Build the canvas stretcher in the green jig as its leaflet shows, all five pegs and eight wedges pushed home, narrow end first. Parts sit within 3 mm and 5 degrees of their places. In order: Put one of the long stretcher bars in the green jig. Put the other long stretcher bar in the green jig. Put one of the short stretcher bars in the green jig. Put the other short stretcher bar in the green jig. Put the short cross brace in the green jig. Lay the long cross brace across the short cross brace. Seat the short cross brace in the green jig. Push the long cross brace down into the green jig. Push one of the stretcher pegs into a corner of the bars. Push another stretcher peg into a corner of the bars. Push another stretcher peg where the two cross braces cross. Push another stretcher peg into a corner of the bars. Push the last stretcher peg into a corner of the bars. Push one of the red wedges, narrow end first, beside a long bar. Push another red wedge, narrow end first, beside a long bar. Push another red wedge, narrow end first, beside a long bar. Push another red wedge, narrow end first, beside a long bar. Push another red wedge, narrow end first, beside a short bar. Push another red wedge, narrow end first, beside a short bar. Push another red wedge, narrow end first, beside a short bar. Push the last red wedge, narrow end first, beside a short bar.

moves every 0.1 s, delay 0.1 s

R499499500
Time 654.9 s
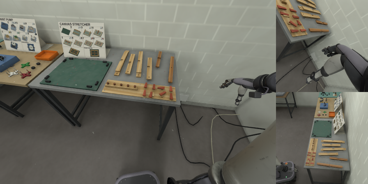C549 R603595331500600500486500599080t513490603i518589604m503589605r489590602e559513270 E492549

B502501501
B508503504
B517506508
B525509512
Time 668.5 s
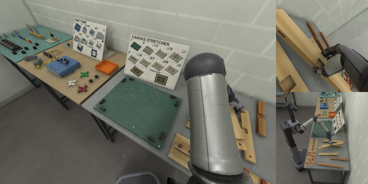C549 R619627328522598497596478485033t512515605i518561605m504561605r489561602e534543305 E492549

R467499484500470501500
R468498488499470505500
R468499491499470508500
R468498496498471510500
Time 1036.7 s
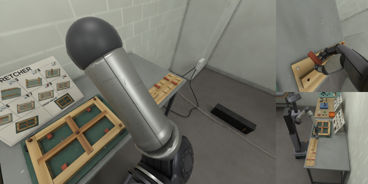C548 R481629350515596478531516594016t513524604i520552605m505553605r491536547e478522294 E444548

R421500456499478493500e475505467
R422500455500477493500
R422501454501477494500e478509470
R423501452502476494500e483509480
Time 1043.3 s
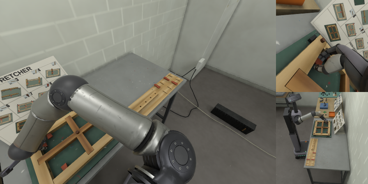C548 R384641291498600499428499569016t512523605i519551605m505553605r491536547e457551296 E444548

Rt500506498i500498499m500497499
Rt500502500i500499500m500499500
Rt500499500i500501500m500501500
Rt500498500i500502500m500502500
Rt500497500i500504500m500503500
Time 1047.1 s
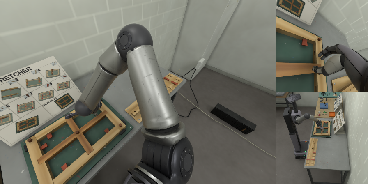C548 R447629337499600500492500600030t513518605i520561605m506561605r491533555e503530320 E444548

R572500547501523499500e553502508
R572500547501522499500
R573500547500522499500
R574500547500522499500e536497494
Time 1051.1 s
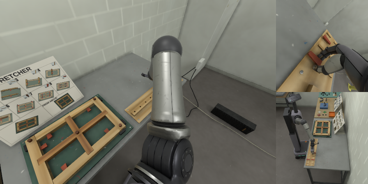C548 R537642393501600500573500569023t513522605i520558605m506557605r491533555e520540328 E444548

Rt500505500i500495500m500495500
Rt500501500i500495500m500498500
Rt500503499i500499500
Rt500508498i499498499m499497499r500500499
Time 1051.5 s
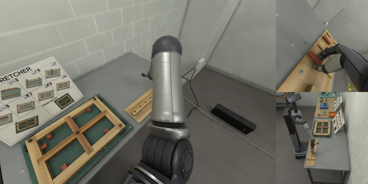C548 R537642393501600500573500569018t513523605i520554606m506555606r491533555e520540328 E444548

Rt501511497i499497499r500500497
Rm500496498
Rt501510497i499495499m500495498
Rr500500498
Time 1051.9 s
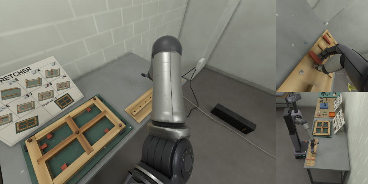C548 R537642393501600500573500569016t513526605i520554606m505555605r491533552e520540328 E444548

Rr500500498
R500498499r500500498
R500494499r500500498
R500488499
R499478499r500501498
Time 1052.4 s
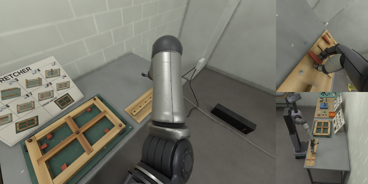C548 R537642393501600500573500569016t513526604i520554606m505555605r491534550e520540328 E444548

R499470499e511482488
R500467499e512481486
R500469499e507483487
R500478499t500509498r500501499e502488491
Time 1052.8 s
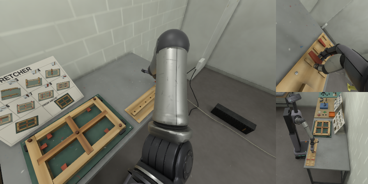C548 R537632393501600500573500569016t513526604i520554606m505555605r491534548e522533324 E444548

hold
hold
R500498499
hold
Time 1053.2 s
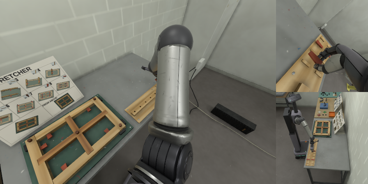C548 R536629393501600500573500569016t512525605i519554606m505555605r491535547e522532323 E444548

hold
R494499495500499500500
R487499490
R474499480499497499500
R461499470498495498500e473486490
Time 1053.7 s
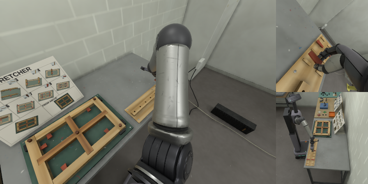C548 R533629390501600500572500570016t512525605i519554606m505555605r491535547e519530322 E444548

R448499461497493497500e465483485
R440499454496491497500e461483481
R436500450496489496500e459484478
R434500447496488496500e460485475
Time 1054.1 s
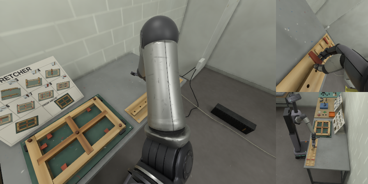C548 R518629380504600497566500575016t512525605i519554606m505555605r491535547e511526318 E444548

R434500446496486496500e462487474
R434500446497484496500e464488473
R434500445497482496500e466490472
R435500445497481495500e468492471
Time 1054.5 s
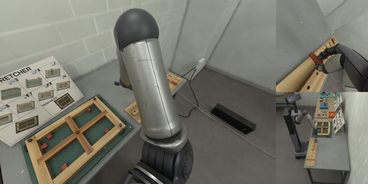C548 R495629361510599495552499586016t512526605i519553606m505554605r491535547e495521307 E444548

R436500444497480495500e470494471
R436500443497478495500e472495470
R437499442497477495500e474497470
R437499442498475495500e475498470
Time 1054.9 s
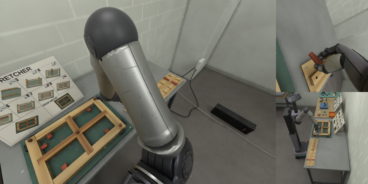C548 R475629344517598495530500595016t512526605i519553606m505554605r491535547e485519298 E444548

R438500441498474495500e476500470
R438500440499472495500e477502470
R439500439499471495500e478503470
R440500438500470494500e479504470
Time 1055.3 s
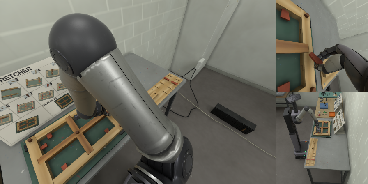C548 R455629325524597500501500600016t512526605i519553606m505554605r491535547e477519288 E444548

R441500437500469494500e480506470
R442500436500467495500e481508473
R444500434501466495500e483510483
R445500433501466495500e483513493
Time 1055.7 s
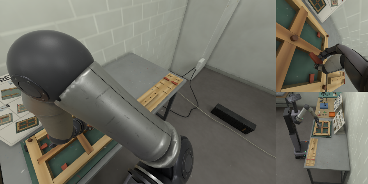C548 R437629306528595510466500594016t512526605i519553606m505554605r491535547e471522280 E444548

R446500433502465495500e482517500
R447500434502465496500e481521503
R452500438502467497500e481522504
R459502446502471498500e481522501
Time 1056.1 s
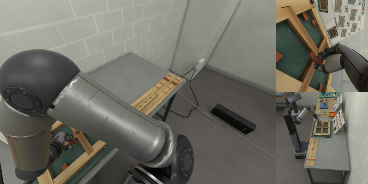C548 R422629288528594522437501578016t512526605i519553606m505554605r491535547e467526279 E444548

R470510459502478499500e481524501
R480519472502485499500e481527504
R490523484e483528509
R495523493e486526513
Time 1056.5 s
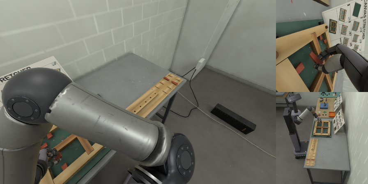C548 R412634275524592530420501560016t512526605i519553606m505554605r491535547e459536281 E444548

R499516498e492518511
hold
hold
hold
